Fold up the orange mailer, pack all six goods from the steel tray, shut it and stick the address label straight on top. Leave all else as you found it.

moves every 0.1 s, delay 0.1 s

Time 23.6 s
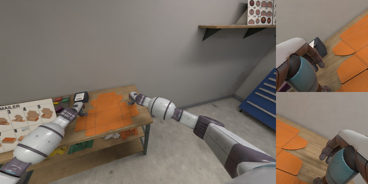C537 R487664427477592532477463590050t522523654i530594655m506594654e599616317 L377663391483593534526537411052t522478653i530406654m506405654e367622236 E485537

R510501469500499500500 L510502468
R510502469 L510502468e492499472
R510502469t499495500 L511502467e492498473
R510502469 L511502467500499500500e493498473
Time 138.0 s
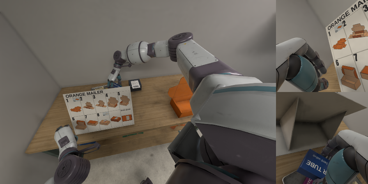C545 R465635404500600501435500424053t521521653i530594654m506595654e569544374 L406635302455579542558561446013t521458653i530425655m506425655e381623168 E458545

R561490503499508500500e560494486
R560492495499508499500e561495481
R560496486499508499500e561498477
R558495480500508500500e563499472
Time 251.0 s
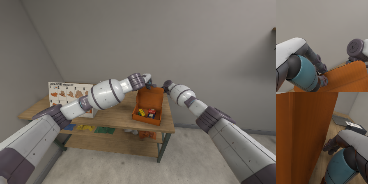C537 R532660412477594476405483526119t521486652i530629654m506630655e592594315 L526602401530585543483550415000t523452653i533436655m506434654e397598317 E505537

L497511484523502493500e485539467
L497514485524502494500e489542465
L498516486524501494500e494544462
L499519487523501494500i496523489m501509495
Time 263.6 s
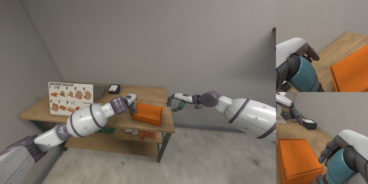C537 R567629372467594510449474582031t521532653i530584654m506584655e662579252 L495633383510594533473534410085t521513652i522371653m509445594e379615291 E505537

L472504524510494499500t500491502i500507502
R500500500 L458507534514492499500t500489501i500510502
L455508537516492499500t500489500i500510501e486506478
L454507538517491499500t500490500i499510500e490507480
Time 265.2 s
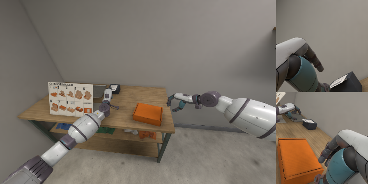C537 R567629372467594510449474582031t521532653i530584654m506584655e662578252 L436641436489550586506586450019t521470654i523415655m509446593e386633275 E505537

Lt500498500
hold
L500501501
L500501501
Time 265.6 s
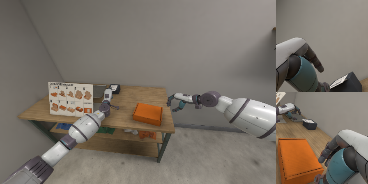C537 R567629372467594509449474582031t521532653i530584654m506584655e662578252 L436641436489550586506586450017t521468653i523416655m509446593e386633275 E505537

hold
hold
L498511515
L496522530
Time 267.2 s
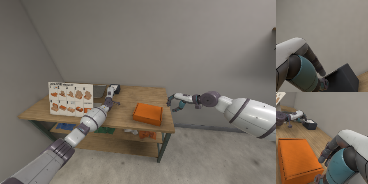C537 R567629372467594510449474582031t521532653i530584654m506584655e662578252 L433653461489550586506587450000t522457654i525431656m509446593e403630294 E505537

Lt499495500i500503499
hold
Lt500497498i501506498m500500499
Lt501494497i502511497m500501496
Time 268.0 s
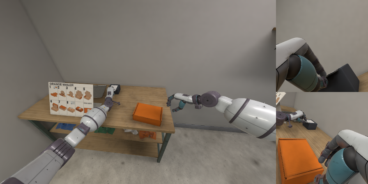C537 R567629372467594509449474582031t521532653i530584654m506584655e662578252 L433653461489550586507587450000t521454653i525434655m509446587e403630294 E505537

Lm500500496
hold
Lm500500496
hold
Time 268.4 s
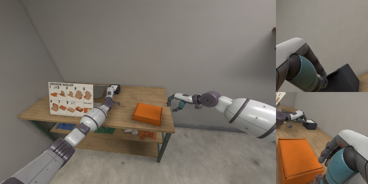C537 R567629372467594509449474582031t521532653i530584654m506584655e662578252 L433653461489550586507587451000t521454653i525434655m509446583e403630294 E505537

L500500500m500500497
L500494502m500499498
L501487505
L501483508t501494499m500498498
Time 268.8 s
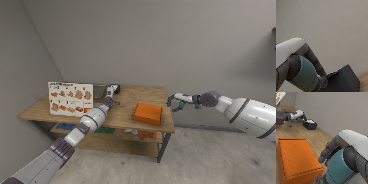C537 R567629372467594510449474582031t521532653i530584654m506584655e662578252 L433650462489550586507587450000t521453652i525436655m509445580e403630294 E505537

L501483510
L501482513
L501480516
L501480518
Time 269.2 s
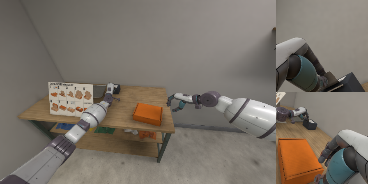C537 R567629372467594510449474582031t521532653i530584654m506584655e662578252 L434642467489550586506586450000t521453653i525435655m509444578e404627298 E505537

L501481519
L501481518
L501477516
L502474514t502495498i501504498e502487513
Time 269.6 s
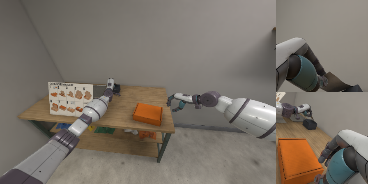C537 R567629372468594509449474582031t521532653i530584654m506584655e662578252 L434633475489550586506587450000t521453653i526437655m509444578e407622305 E505537

L504474510e499488511
L510479499
L518487487501501501500
L527494474502502501500
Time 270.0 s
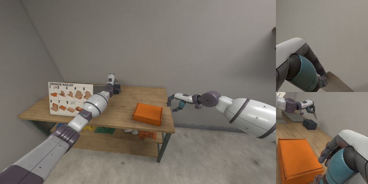C537 R567629372467594509449474582031t521532653i530584654m506584655e662578252 L439624474490550586506587451000t522452652i526436654m509444578e406620306 E505537

L533499465502503501500
L536502461502503502500e489516478
R499500501 L536502461502503502500e491514479
R495500506501499501500 L537503461501503501500e494514479
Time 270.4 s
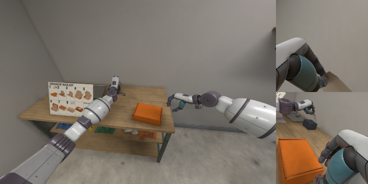C537 R567629372467594510449474582031t521532653i530584654m506584655e662578252 L453624458492547588502588453000t522452652i526437654m509444578e402627297 E505537

R490501513502497501500 L537503461501503501500e497515480
R484501520502495501500 L537504461502504502500e498515480
R480500523503494502500 L537504461502504501500e500514481
R486500515 L536503461502503501500e501514483
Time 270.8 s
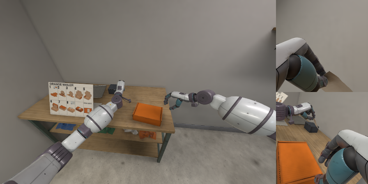C537 R561629380465593510445470578031t521532653i530584654m506584655e657583260 L469625441495545589498589455000t522452652i526437654m509444578e401634288 E505537

R495501505501499500500 L536502461502503501500e503514484
L538503460502503502500e505514484
R501498499 L538500460502503502500e506512485
L537503460501503501500e507512484
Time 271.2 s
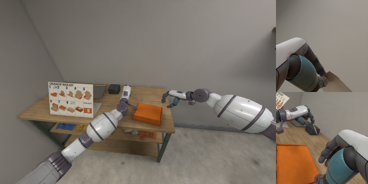C537 R559628381464593511444469577031t521532653i530584654m506584655e656583262 L485625424498543590494590457000t522452652i526437654m509444578e402639281 E505537

L536504461501503501500e508513485
L536503462502503501500e509512486
L536504461502503501500
L536501461502503501500
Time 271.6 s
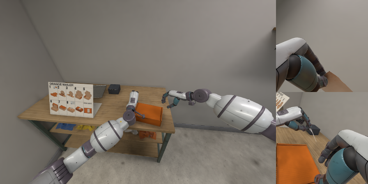C537 R560629381464593511444469577031t521532653i530584654m506584655e656583261 L501627406501541591491591459000t522452652i526437654m509444578e406645274 E505537

L537503460501503502500
L536502461502503502500t503495499i500505499e512511488
L536502462502503501500e512509489
L536503462501503501500e515510488
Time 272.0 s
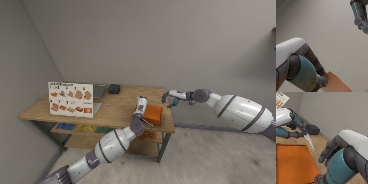C537 R560629381464593511444469577031t521532653i530584654m506584655e656583262 L517628389505539592487592462000t522453653i525437655m509444578e412650268 E505537

L533502464501503501500e515510488
L521502477501502501500
hold
L500500501
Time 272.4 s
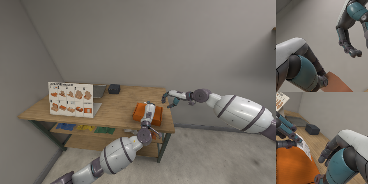C537 R559629381464593511444469577031t521532653i530584654m506584655e656583262 L526628379506538592484592464000t522453653i525437655m509444578e416653265 E505537

hold
hold
hold
hold
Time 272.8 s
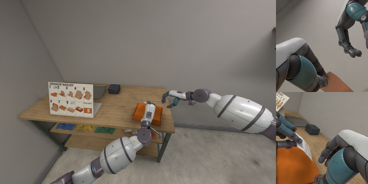C537 R559629381464593511444469577031t521532653i530584654m506584655e656583262 L526628379506538592484592464000t522453653i525437655m509444578e416653265 E505537

hold
L499500500
hold
hold
hold
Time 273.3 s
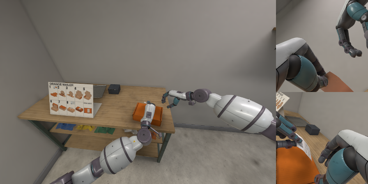C537 R560629381464593511444469577031t521532653i530584654m506584655e656583261 L526628379507538592484592464000t522453653i525437655m509444578e416653265 E505537

R495503503500497498500 L502506502500496493500
R490507508500494494500 L502512504501492487500
R484513513499491490500 L503514503501492487500
R479514517499488488500 L503512503501494490500
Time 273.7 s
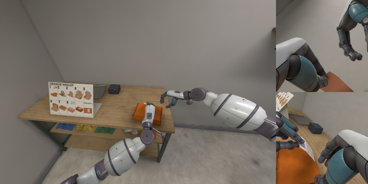C537 R556632384471595508436475572031t521532653i530584654m506584655e652585269 L526632380504536593501593464000t522453653i525437655m509444578e424656261 E505537

R476515518499487487500 L501511502500496494500
R477516517500488487500 L499510501
R481512514500490489500 L499508497
R486508509500493492500 L499508494
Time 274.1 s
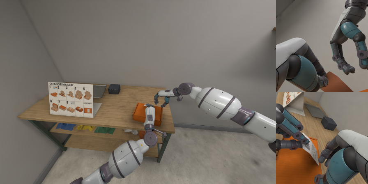C537 R548639391488599503420489559031t521532653i530584654m506584655e641586284 L527636380503536593507593464000t522453653i525437655m509444578e428658259 E505537

R494503504500496495500 L499510492
R499502500 L498513491e494500495
L498514492
L498515493
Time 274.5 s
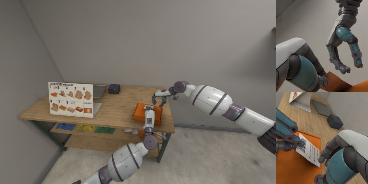C537 R546640392492600502418492556031t521532653i530584654m506584655e638586287 L526641377503536593507593464000t522453653i525437655m509444578e426658257 E505537

L498516494
L498514495
L499509498
hold
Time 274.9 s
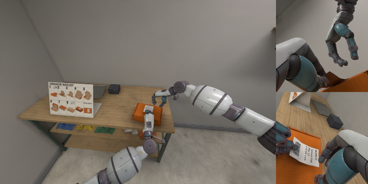C537 R546640392492600502418492556031t521532653i530584654m506584655e638586287 L525647375503536593507593464000t522453653i525437655m509444578e425659255 E505537

hold
hold
hold
hold
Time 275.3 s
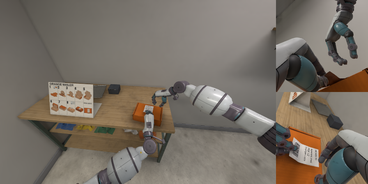C537 R546640392492600502418492557031t521532653i530584654m506584655e638586287 L525647375503536593507593464000t522453653i525437655m509444578e425659255 E505537

R499500501
R498501501
L500500500
hold
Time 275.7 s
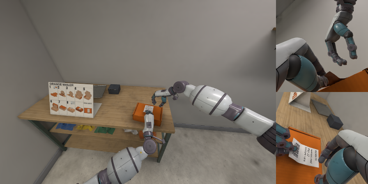C537 R545640392492600502418492557031t521532653i530584654m506584655e638586287 L525647375503536593507593464000t522453653i525437655m509444578e425659254 E505537

hold
R489503503500499499500
R478506505499498497500e485499517
R472508506499497496500
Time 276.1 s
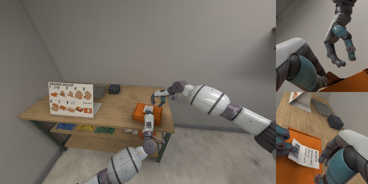C537 R541642393494600501417494555031t521532653i530584654m506584655e634587291 L525647375503536593507593464000t522453653i525437655m509444578e425659255 E505537

R473507507500497496500
R474508505499497496500
R479508504499497496500
R487511502
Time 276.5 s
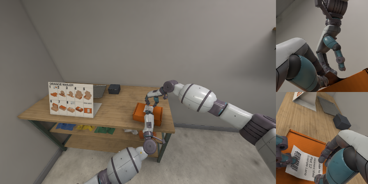C537 R530646396500600500414500551031t521532653i530584654m506584655e626587298 L525647375503536593507593464000t523453653i525437655m509444578e425659254 E505537

R496514501
R500512500
R500507500
hold
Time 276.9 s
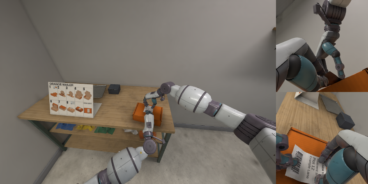C537 R529649396500600500414500551031t522532653i530584654m506584655e624589299 L525647375503536593507593464000t522453653i525437655m509444578e425659255 E505537

hold
hold
Ri500500501
Lt501495499i500503499
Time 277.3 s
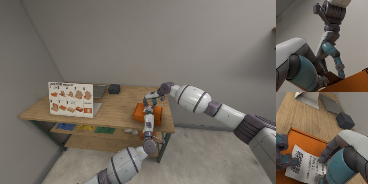C537 R529649396500600500414501551031t521532653i530583654m506584655e624589299 L525647375503536593507593464000t523453653i525437655m509444578e425659255 E505537

R500504500 L500499500t500498500i500501500
Ri500501500 L500497501t500501500i500499500
Ri500502500 L500497501
L500497500t501501500
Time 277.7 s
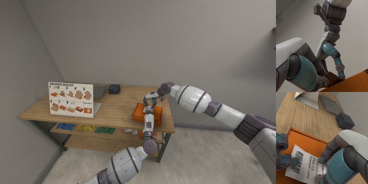C537 R529649396500600500414500551031t521532653i530583654m506584654e624590299 L525646375503536593507593464000t522456653i526438654m509444578e425659255 E505537

L500498496t501500500i500497501
Ri500502500m499500500 L500498491t501502499i499491502
R501504499 L500498483t500505499i498487501m500501504
R501504499 L500498476t499510499i498488500m500501507
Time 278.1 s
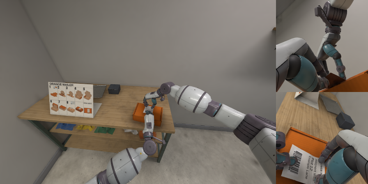C537 R529650396500600500414500551031t522532653i530584654m506583654e624589299 L525646371503536593507593463001t523459653i525432656m509444579e424659252 E505537

L499498470t498513499i498485500m500500507e492502484
R500503500 L498496467t498511499i499491499m500500505e489501482
R500498500500498500500t499499500 L490491470t498508499e484500481
R501492500500495500500i500500501 L480486477t499504500m500500503e478497483
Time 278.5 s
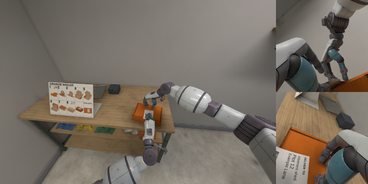C537 R529649396500600500413500550031t522532653i530585654m505584654e624589299 L523644358503536593507593463020t521473652i523420655m509445587e419660244 E505537

R500489501500495500500i500499500m501501500 L468479485t500501500e469493488
R499490498500496500500m501500500 L461474492t500499501m500500503e464490492
R495497483e508496496 L465479496t500497501m499500503e469490494
R492499471 L475485498t500496501e478492496
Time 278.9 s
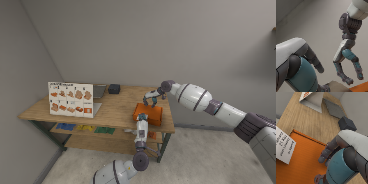C537 R529646393500600500411500545032t521532653i530584654m506584654e626588298 L509634353503537593507593463021t521473653i523419654m509445590e406656240 E505537

R494500476 L488491499m500500502
R498504488 Lt500497500m500501502
R499510497 Lt500497500
R500514501
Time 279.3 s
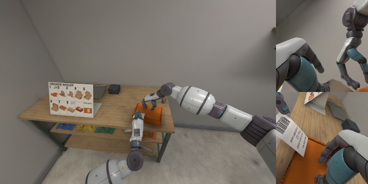C537 R527647387500600500411500545032t521532653i530584654m506584654e628588296 L505632353503536593507593464017t521469653i523419654m508446593e402655240 E505537

R500512501
R499504500
R500493499
R500485499 L500500500
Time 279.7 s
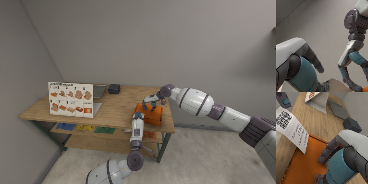C537 R527649386500600500411500545032t521531653i530584654m506584654e628589296 L505632353503536593507593464015t521468653i523419654m508446593e403655240 E505537

R500487500 Lt501500500
R499496496
R495501481
R491500468 Lt500501500
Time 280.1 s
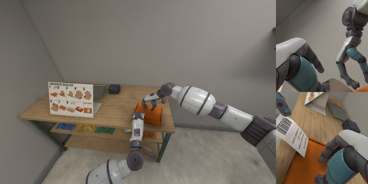C537 R525646381500600500411500545032t521531653i530584654m506584654e630588294 L505632353503536593507593464015t522468653i523419654m508446593e403655239 E505537

R493502475
R497505490 L500500499
R499511500e499501500
R500514501
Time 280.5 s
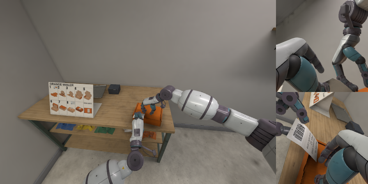C537 R524648377500600500411500545032t521531653i530584654m506584654e632589292 L505632353503536593507593464016t522469653i523419654m508446593e402655240 E505537

R500509501
R500501500
R501486499
R501473500
